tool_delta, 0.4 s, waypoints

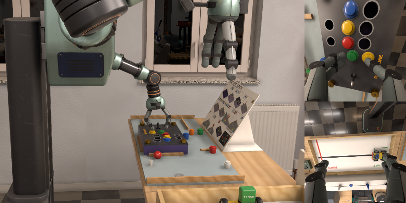R 136 115 798, 0 100 0, -12 0 99, 126, tips 0 -75 146, 12 74 147, -12 74 147. L 45 556 1831, 17 98 2, -98 17 -12, 46, tips 0 31 145, 12 -31 146, -12 -31 146. Base. Camera 649, 1 23 97, 100 -2 0

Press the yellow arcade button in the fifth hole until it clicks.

R502498500500500500500 L500503508500500500501t500500500i500499500m500500500 B500500500
